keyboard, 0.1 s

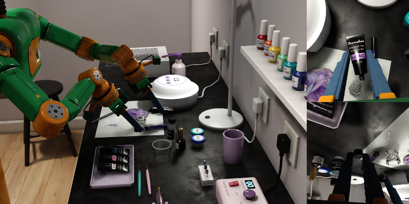R -74 589 1116, 52 81 25, -41 -1 91, 17. L -3 580 1228, 47 87 14, 30 -1 -95, 30. Camera 1391, -2 41 91, 100 4 0

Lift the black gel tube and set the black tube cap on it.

R> a4 r11 x2 L> a4 r12 k2 q2 j1 x2
